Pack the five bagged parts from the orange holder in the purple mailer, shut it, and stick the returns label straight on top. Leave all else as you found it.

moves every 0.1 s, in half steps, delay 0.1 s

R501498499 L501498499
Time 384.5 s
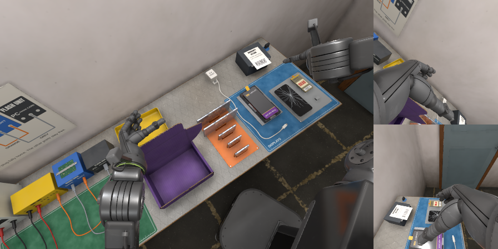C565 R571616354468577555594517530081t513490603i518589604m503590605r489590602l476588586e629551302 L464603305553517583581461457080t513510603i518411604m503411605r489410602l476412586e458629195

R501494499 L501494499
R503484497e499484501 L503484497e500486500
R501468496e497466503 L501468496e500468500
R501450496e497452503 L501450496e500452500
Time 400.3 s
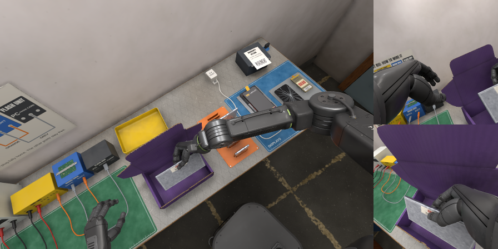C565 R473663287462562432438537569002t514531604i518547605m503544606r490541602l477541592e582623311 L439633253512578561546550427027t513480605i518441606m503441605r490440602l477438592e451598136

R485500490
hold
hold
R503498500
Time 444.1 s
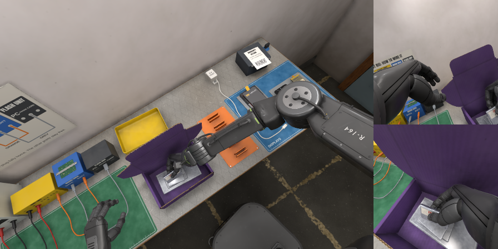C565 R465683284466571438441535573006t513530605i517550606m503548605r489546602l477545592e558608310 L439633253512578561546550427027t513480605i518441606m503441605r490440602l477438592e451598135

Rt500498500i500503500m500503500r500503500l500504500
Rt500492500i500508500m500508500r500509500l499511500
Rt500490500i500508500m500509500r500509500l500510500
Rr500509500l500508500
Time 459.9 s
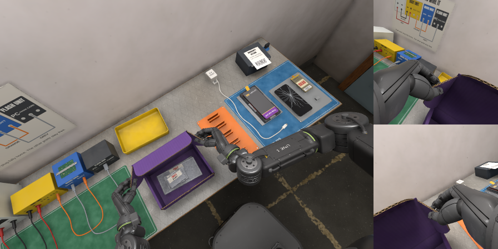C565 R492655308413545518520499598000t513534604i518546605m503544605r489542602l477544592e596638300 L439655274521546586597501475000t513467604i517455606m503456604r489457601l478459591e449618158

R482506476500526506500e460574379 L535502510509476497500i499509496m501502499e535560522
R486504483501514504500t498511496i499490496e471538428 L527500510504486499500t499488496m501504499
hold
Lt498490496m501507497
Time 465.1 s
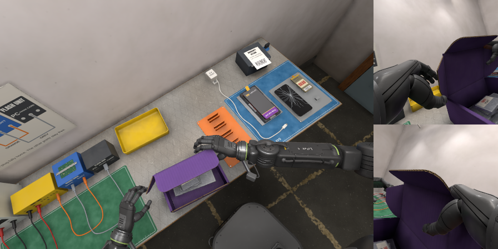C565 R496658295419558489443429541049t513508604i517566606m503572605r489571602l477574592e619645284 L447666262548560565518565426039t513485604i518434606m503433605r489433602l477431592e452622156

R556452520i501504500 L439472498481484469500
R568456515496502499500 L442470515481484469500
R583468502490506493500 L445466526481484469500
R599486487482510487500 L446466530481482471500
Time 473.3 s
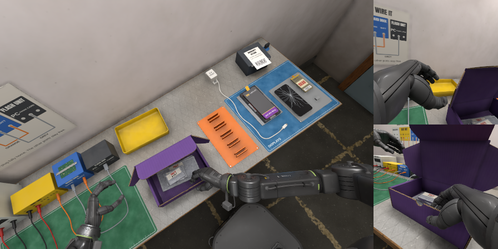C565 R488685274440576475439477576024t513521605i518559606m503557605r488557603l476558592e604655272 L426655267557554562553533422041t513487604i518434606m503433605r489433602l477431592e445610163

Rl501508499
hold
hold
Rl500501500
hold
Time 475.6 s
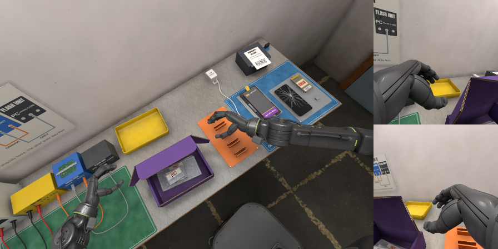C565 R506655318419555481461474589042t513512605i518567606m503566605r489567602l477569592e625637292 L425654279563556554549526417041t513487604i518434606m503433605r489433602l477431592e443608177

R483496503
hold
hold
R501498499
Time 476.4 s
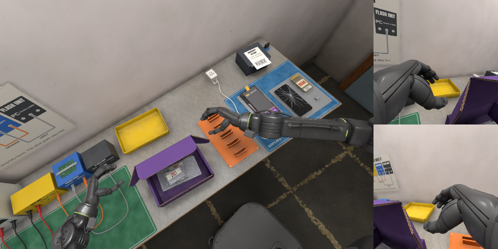C565 R501654320420556477457474586042t513512605i518567606m503566605r489567602l477569592e620634297 L425654279563556554549526417041t513487604i518434606m503433605r489433602l477431592e443608177

R466500474504484493500 L544500513499514507500
R466498468506484492500 L547498513496516510500
R469498466506482492500e467476532 L548498509496518510500
R471498464506482492500 L548498506496518510500
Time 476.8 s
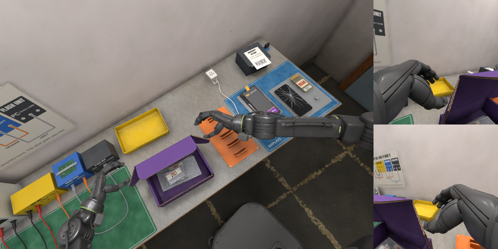C565 R495654316425560472449473582042t513512605i518567606m503566605r489567602l477569592e615633300 L432654281565559548541526413041t513487604i518434606m503433605r489433602l477431592e443608178

R471500464506482492500 L548500506496518510500
R472500466506484492500 L545500506496516510500t501501501
R473500470504486493500 L541498508497514508500
R482498479503490494500 L530498505499510504500
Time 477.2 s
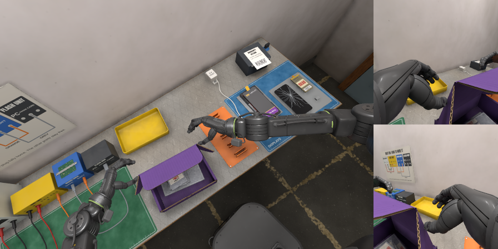C565 R490654309431565467439473575041t512512605i518567606m503566605r489567602l477569592e610630305 L440654282565564540530526408041t512487604i518434606m503433605r489433602l477431592e442605180

hold
hold
L503498497
hold
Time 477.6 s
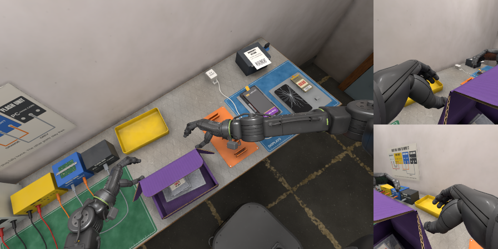C565 R488654307434567465435474572041t512512605i518567606m503566605r489567602l477569592e607628307 L443654283566566536525526407042t513488605i518434606m503433605r489433602l477431592e442605181

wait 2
Rt501499499 Lt500500499
R500498497
Rt500499500
hold
R501500496 Lt499501500
hold
Rt501500500 Lt500501500
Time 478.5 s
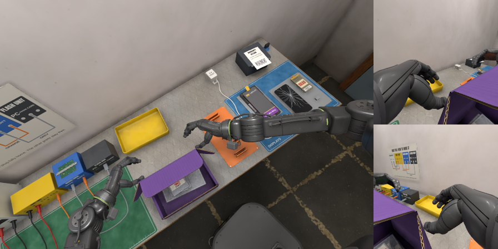C565 R488654307434567465435474572042t512512604i518567606m503566605r489567602l477569592e607628307 L443654283566566536525526407041t512488604i518434606m503433605r489433602l477431592e442605181

R501498499
R504498501t500503500i500495499m500497500r501497500l500496500 L499498499t500497501i500504500m500504500r500503500l500504500
R514498511t500505500i500494499m500495500r501495500l500494500 L486498494t500495501i500506500m500505500r500505500l500506500
R528498520499504501500i500494500r500495500 L468498487499496499500t500495500i500506500m500505500
R545498523493514504500t500504500m500495500r500495500l500496500 L454498473499486493500t500495500m500504500r500505500l500504500
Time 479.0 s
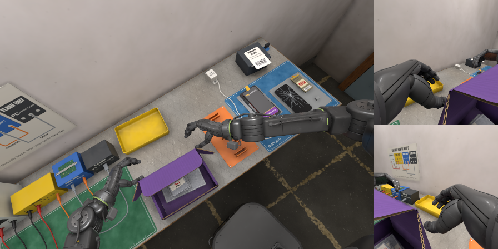C565 R488654307434567465435474572036t512514604i518563605m503564605r490564602l477566592e608628307 L442654283566566536525526407036t512486605i518437606m503436605r489435602l477435592e442605181

R556496520489526506500t501500500i499500500m501500500r500497500 L448496461497474489500t500496499i500503499m500502499
R561496511484532507500t501506499i499497499m500498500 L450496454499466484500t501491498i500505498m500503499
R558496502484536507500t500502500i500499500m500499500 L454496450497462483500t500499500i500501500m500501500
R552500491483538508500t500505500i500497500e542544440 L465500450496462482500t500495499i500502500m500502500
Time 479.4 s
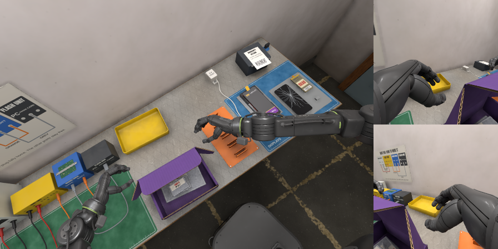C565 R497654311429563469445477581030t513518604i517560605m504561605r490560602l477562592e616630302 L433654278565562544538523411025t513479604i518443605m503440605r489440602l477439592e442604175

R548502481483538508500t500511498i500493499m500496499e535548433 L477500447496462482500t500503501i500497501m500500501
R544504468483538508500t500499500i500501500m500499500 L495502443499462482500
R542504459483538508500m500501500 L509502438499462482500
R540506452483538508500 L521504435499464482500
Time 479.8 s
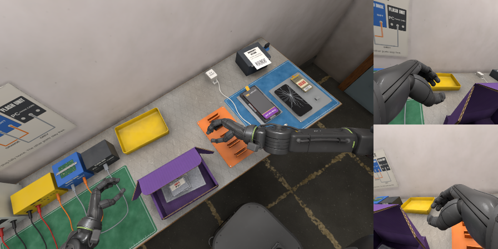C565 R505654309420557480466484593018t513526603i517555605m503557605r490560602l477562592e624638290 L428654269559556558561516422025t513479604i518442605m503441605r489440602l477439592e443604163

R539506451483538508500 L526506435497464480500
R539506451483538508500 L528506437497464480500
R530506454483538508500e496542395 L530506445496464482500
R503504460487534507500 L537504472497468486500
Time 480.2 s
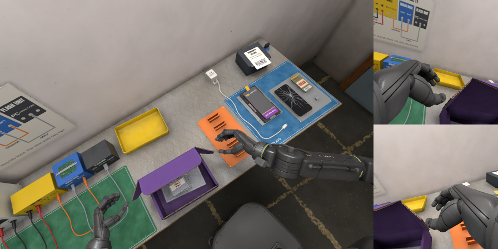C565 R512655301414551493488493599027t513520604i518559605m503559605r490560602l477562592e626648272 L431654258550551570579506439026t513480605i518441605m503441606r489440602l477439592e447604148

R472504471491526506500 L542504503499474490500
R449504488494516503500 L538504533500484494500
R445504501 L531506548
R450504506 L523504550
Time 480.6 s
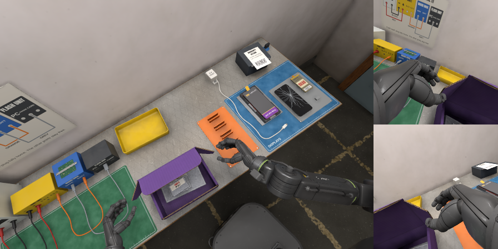C565 R509655296413548505506500600027t513519604i518559605m503560605r490560602l477562592e618655259 L438655256541548577588500453026t513480605i518441605m503441606r489440602l477439592e452611142

R462504507 L518502541
R479502504 L514500523
hold
L504498501
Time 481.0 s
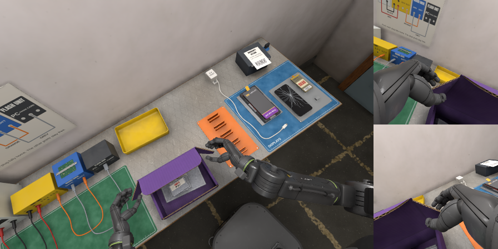C565 R501656297413549506507500600027t513519604i518559605m503560605r490560602l477562592e609657259 L440656264541548577588499453026t513480605i518441605m503441606r489440602l477439592e451615148

hold
hold
hold
R503498500
R504498501
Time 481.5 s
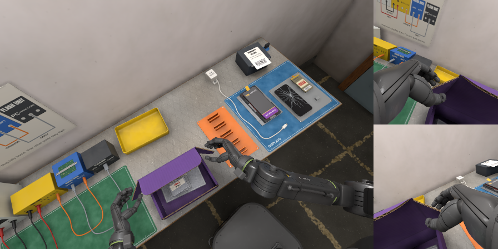C565 R501656297413549506506500600027t513519604i518559605m503560605r490560602l477562592e609657259 L441656264541548577588499453026t513480605i518441605m503441606r489440602l477439592e451615148

hold
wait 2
Rt500503500i500497500m500497500r500497500l500497500 Lt500496500i500504500m500504500r500503500l500503500
Rt500504500i500495500m500496500r500495500l500495500 Lt500495500i500505500m500506500r500505500l500505500
Rm500496500r500495500l500495500 Lt500495500i500506500m500506500l500505500
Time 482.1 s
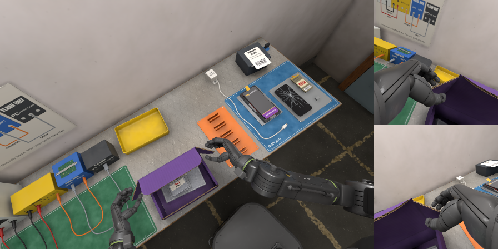C565 R501656297413549506506500600026t513520604i518559605m503559605r490559602l477561592e609657259 L441656264541548577588499453025t513479605i518442605m503442606r489441602l477439592e451615148

Rt500503500i500495500m500496500r500495500l500495500 Lt500496500i500506500m500506500r500505500l500505500
Rt500503500i500495500m500496500r500495500l500495500 L503500500t500496500i500506500m500506500r500505500l500505500
Ri500495500m500496500r500495500l500495500 Lt500496500i500506500m500506500r500505500l500505500
Rt499503500i500495500m500496500r500495500l500495500 Lt500495500i500506500m500506500r500505500l500505500
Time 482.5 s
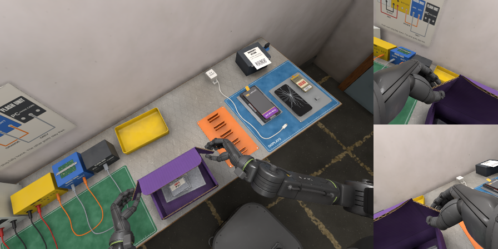C565 R501656297413549506506500600016t513524604i518552605m503554605r490552602l477554592e609657259 L441656264541548577588499453011t513474605i518449606m503450606r489447602l477446592e451615148

Rt499503500i500495500m500496500r500495500l500495500 Lt500495500i500506500m500506500r500505500l500505500
Rt500504500i500495500m500496500r500495500l500495500 Lt499495500i500506500m500502499r500505500l500505500
Rt500504500i500494500m500495500r500494500l500495500 Lt500498500m500502499r500505500l500506500
Rt500504500m500495500l500496500 Lt500494497i500504498m501503498r500508500l501508500
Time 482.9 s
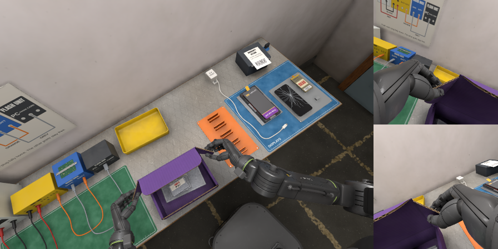C565 R501656297413549506506500600007t512528604i518546606m503549605r490546603l477548592e609657259 L441656264541548577588499453001t513469605i518455606m503455606r489453602l476452592e451615148

Rt500504500i500500499m500495500 Lt501488495i499505497m501505498
Rt500502500i500497499m500500499r500496499l500496500 Lt502483493i499506497r501503499
Rt501508497i500494498m500500499r500498499l500496500 Lr501503499
Rt502514495i499492497m500499499r500497499 Li500504498
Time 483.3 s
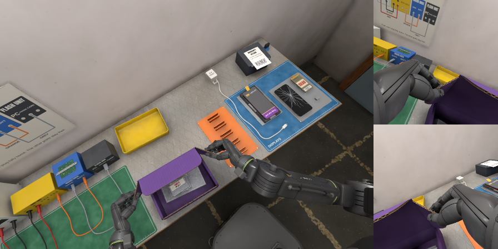C565 R501656297413548506506500600001t512530605i518543606m503544605r489543603l477544592e609657259 L441656264541548577588499453000t513470605i517459605m504457605r489459603l477460592e451615148

Rt502516494m500498499 Lt502484494i500504498r501503499
Rt501516494i499491496m500497499l500499500 Li500504498m500502499r501504498
Rr501497499
R500500500501502501500 L504498501500498500500
R493500504501508501500i499493497 L506498506503490500500
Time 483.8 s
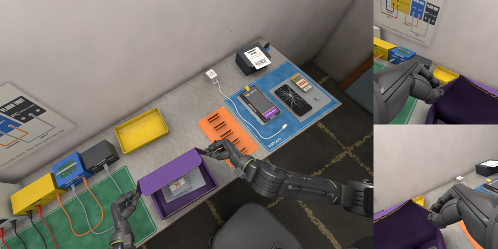C565 R501656298413548506507500600000t513530604i518541605m503543604r489541603l477540592e609657259 L441656264541548577589500453000t513470605i518459605m504457605r489459603l477460592e451615148

R486500508500518503500e463510480 L508498514503480500500
R476502512500526506500e445514470 L515500524504468499500
R466506514500532506500e434512472 L519502534506462497500
R460508508501534507500e427510479 L525504537509458497500
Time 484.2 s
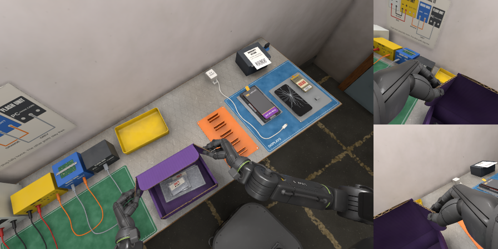C565 R498656299413546516518500598000t513530604i518541605m503542604r490540602l477540592e604659256 L442656267530547583594500466000t514469604i518457606m504458605r489460602l477460592e454621149

R456506501501534507500e427504488 L531504537509460497500i499507497m500501500r500501500
R459506492503528509500e436502489 L536502532509466497500
R465504487501522507500i499489496e446500491 L536500526509474497500
R476502487 L528500517t497485494i500510495m500504498
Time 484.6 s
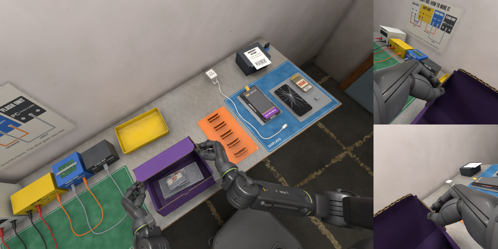C565 R492657301416543534538500593001t516531604i518545606m503544604r490539602l477540592e593660253 L444656272510543590599500489001t517469604i517454606m503455606r489461602l477460592e463635155

R485502490500502503500t496515494r500501500 L521500513504496499500t497485495m500507497r501502499
Rt494514495m501495498
Rt493513495r500499499 Lt496488496i499514495
hold
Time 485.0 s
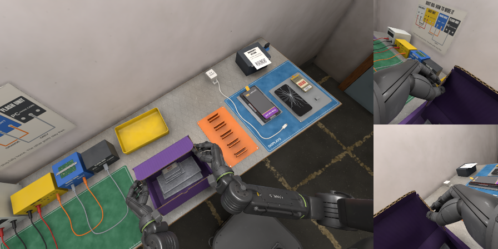C565 R491657300418542539542500591002t517532604i518548607m503546605r490540602l477540592e589660252 L446656273504542591600500495003t518467604i518450607m502453607r490460602l477460592e467640158

hold
R497504486 L516502496m502510495r500502499
R502506476t491513495 L520504489
R506508469 L523508480
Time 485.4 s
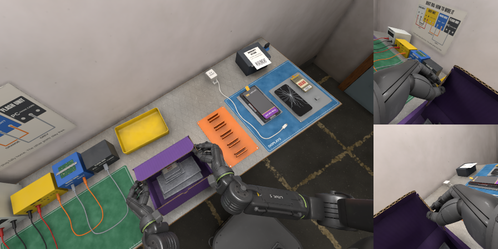C565 R491657299418542539542500591002t517532604i518547607m503546605r490539601l477540592e589660252 L447657272504542591600500495004t518467604i518450607m503452607r490460602l477460592e467640157

R506510466 L526508478
R509512466 L526510478
R509514469 L526512478e505494473
R509518469 L524516479
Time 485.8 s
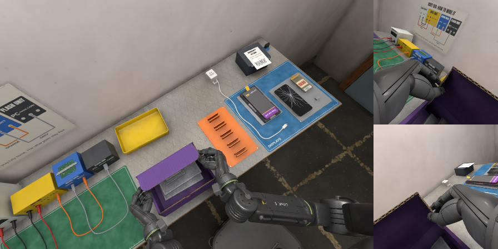C565 R494658294417541539542500591003t513531604i518548607m503546606r490539601l477540592e592660248 L449658267504541591600500495004t516468604i519450607m503452607r489461602l477460592e469640153

R509520469 L524518479
R509522472 L524520479
R507524473 L523520480499506499500t500487495
R509526475 L520524483
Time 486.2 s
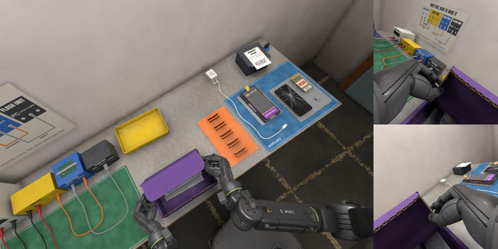C565 R497660289417541539542499591003t511531604i518548607m503546606r490539601l477540592e595660245 L452660262504541591600501495004t515468604i519450607m503452607r489461602l477460592e471640148

R507528476499494499500t498514495m500493497e520498500 L517526483
R509530480497492497500 L514528483499508499500t502486495i498516495m500509496
R509532483497490497500 L512530483497510497500
R510532487497490497500t501515495 L509530486496510499500
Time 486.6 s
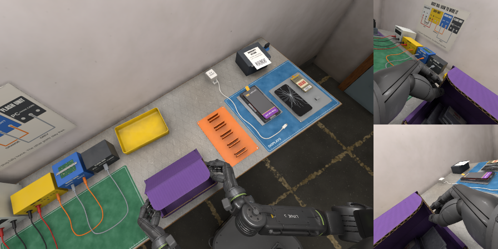C565 R500664286417541538541499591004t509530604i519547607m503545605r490539601l477540592e599660244 L454664258506541591600500493004t515469605i520450607m503454606r490462602l477460592e473639144

R509530489497490497500 L506528489496510499500t503485494i497516494m501507497
R504522493t503515495 L504520493
hold
Rt504517494m501495497 Lt505484494
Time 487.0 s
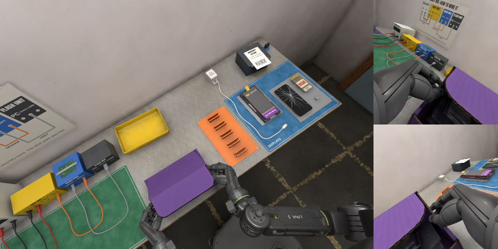C565 R501668284416542535538499592004t509529605i519546607m503544605r490539601l477540592e603659244 L455668256509542590599500490004t515470605i520452607m503455606r490462601l477460592e474638141

R499504499
hold
Rt504520493i498484494 Lt503487496i497511496m500504498
Rt505522491i498483493m501494497 Lt501496499i499504499m500501500
R500502500i496482493 Lt499500500i500499500m500499500r500499500
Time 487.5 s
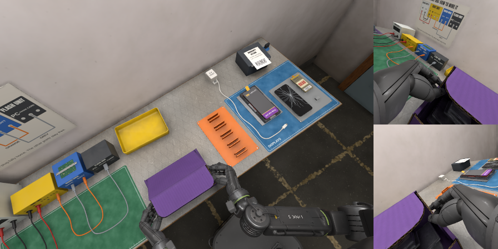C565 R502669284416542535538499593003t512529605i522546607m503543604r490539601l477540592e604659244 L455668256510542590599500489004t516470605i519452607m503455606r490462601l477460592e474638141

Rt503523491 Lt499501500i501499500m500498500r500498500l500498500
Rt502522491i502484494 Lt499502500i500499500m500497500r500497500l500497500
L503502492t499502500i500498500m500497500r500497500l500496500
L503502480t499505499i500493499m500493500r500493500l500494500
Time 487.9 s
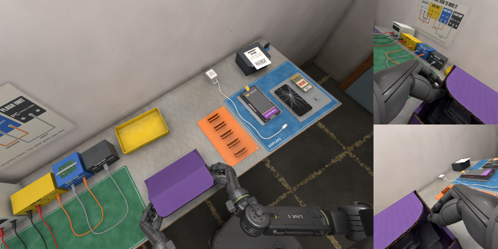C565 R502669284416542535538499593002t513529605i514544606m504544604r490539601l477540592e604659244 L455669256510542590599500489009t516473605i520449607m503453606r490460601l477458592e474638141

R501500499 L505500462t498510499i500488497m500489499r500486501l500483500e519490465
L501498449499504504500t498514499i498485497m500486499r500483501l499480500e526486452
R503500500 L480488439493510510500t497517500i498487499m500485500r500481501l499483501e506462446
L458474440487516518500t497513499i498493500l500487500e470428449
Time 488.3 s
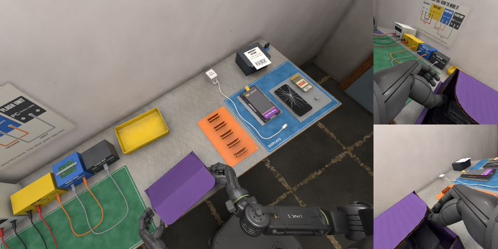C565 R501669284416542534537500593000t512530604i514542605m504542604r490539601l477540592e603659244 L455669249511543589599500487038t515488604i519436605m503440605r490444602l477440592e476636135

L451448458484522524500t495505499i499498501r500490500
Rt501521491i502488495m499498499 L463426483481526527500t496499499
L484406510478528527500t500495500
L501398527478528527500t501493501
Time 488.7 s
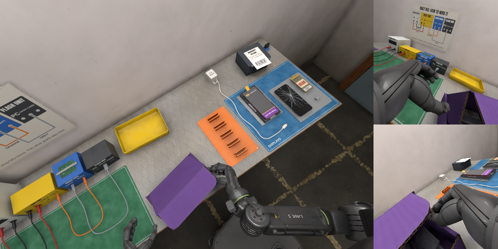C565 R501669284416543534537500593000t513531604i517542605m504542603r490539601l477540592e604659245 L448660242516554583596512473052t511497603i518432605m503432606r490432602l477430592e468622129

Ri499489495 L521406538478528527500t501493501
L538422544480528528500
L560446550480528528500
L577466556480528528500
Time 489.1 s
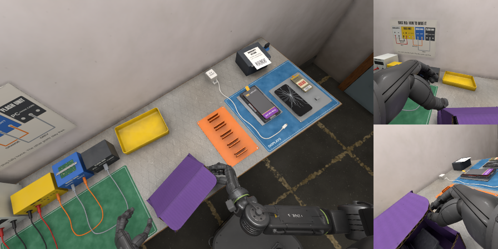C565 R501669284416543533537500593000t515531604i521543606m503541603r490539601l477540592e604659245 L451645249519567571587523456045t512490604i518432606m503432606r490431602l477430592e457609133

L591482562478528527500
Rt497520492i495488495m501497499 L598492566478528527500e486566592
L602496568478528527500e490566607
L605496568480528528500e494562620
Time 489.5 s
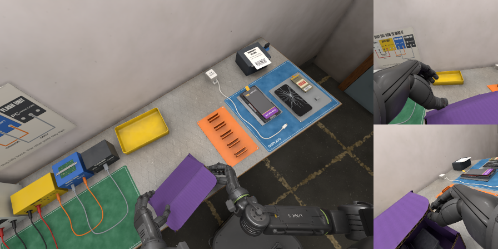C565 R501669284416543533537500593000t514531604i519543606m504542604r490539601l477540592e604659245 L467642260517579559573529439045t512489605i518432606m503432606r490431602l477430592e454618145

L605496568480528528500e498552630
L604500566478528527500e501536636
L595510561481524524500e510528622
L581524552486520520500
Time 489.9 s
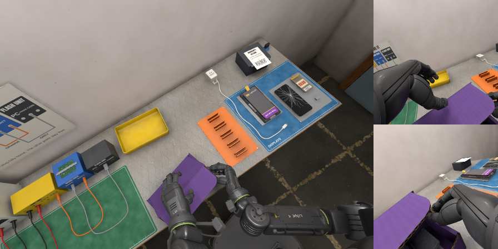C565 R501669284416543533537500593000t513532604i516543606m504542604r490539601l477540592e604660245 L485643271512588545557531424045t512489605i518432606m503432606r490431602l477430592e453628168

L559532535491512511500
L535536519
L515524507
L507512501
